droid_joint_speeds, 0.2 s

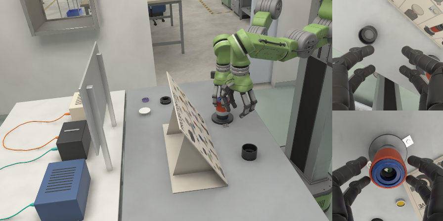R joints -37 29 14 63 130 135 118, 504 123 948, 0 0 -100, 66 75 0, 62, tips 19 -39 146, 18 39 146, -18 39 146, -18 -39 146. L joints 17 3 71 37 123 145 -139, 540 339 1032, -1 -1 -100, 43 -90 0, 42, tips 18 29 147, 18 -29 147, -18 -29 146, -18 29 147. Torso joints 805. Base. Camera 983 1182 1625, -17 -83 -53, -96 25 -8

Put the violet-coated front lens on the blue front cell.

[0.00, 0.00, 0.05, 0.00, -0.06, 0.08, -0.06, 0.50, 0.000, 0.000, 0.000, 0.000, 0.000, 0.000, 0.000, 0.000, 0.000, 0.000, 0.000, 0.000, 0.00, 0.00, 0.00, 0.00, 0.00, 0.00, 0.00, 0.67, 0.000, 0.000, 0.000, 0.000, 0.000, 0.000, 0.000, 0.000, 0.000, 0.000, 0.000, 0.000, 0.000, 0.000, 0.000, 0.00]
